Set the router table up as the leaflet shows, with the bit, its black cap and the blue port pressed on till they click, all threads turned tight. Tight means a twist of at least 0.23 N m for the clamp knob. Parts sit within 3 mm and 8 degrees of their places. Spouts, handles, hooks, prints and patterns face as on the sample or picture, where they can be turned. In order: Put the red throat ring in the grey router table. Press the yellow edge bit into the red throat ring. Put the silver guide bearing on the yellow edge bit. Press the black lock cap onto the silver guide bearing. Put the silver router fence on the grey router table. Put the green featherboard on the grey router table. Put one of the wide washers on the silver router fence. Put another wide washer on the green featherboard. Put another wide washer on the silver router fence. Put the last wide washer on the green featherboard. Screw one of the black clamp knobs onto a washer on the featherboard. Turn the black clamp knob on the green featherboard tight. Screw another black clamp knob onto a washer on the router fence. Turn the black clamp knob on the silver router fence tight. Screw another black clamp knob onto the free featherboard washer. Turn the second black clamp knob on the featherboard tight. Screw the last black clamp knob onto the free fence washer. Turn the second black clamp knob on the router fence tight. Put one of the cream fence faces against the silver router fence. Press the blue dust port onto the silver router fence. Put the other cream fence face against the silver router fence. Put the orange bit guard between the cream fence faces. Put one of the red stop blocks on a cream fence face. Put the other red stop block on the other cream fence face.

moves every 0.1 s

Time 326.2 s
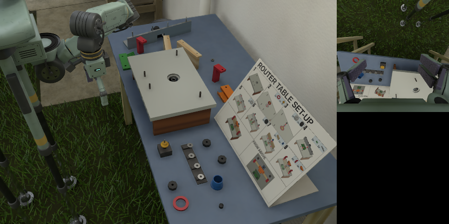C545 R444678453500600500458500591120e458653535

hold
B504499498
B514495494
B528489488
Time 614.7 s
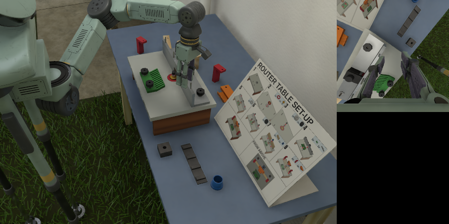C545 R517692486497599488440489421042e440651533

B504503500
B512510500
B522517500
B530524500
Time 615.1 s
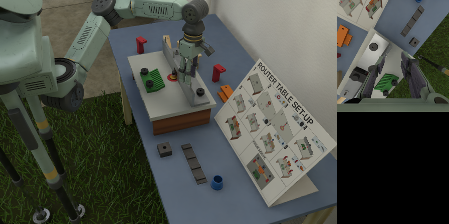C545 R520691491497599489440489421042e443651538

B537529500
B542533500
B547537501
B550540501
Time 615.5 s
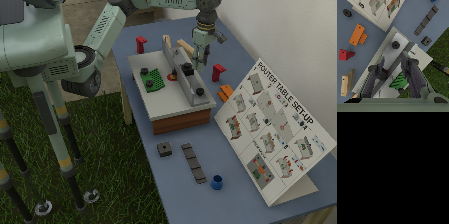C545 R534691513497599489440489421042e456651556

B552541500
B551540500
B550540500
B546537500
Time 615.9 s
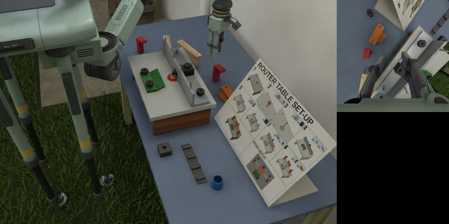C545 R550692536497599488440489421042e472651580

B542533500
B536528501
B528522501
B521516500
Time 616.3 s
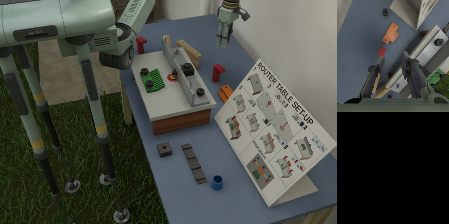C545 R560692550497599488440488421042e483651596

B512510500
hold
hold
hold
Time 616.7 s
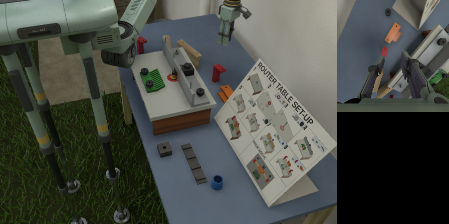C545 R561691553497599488440489421042e485651600

hold
hold
hold
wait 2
R501501499500498500500
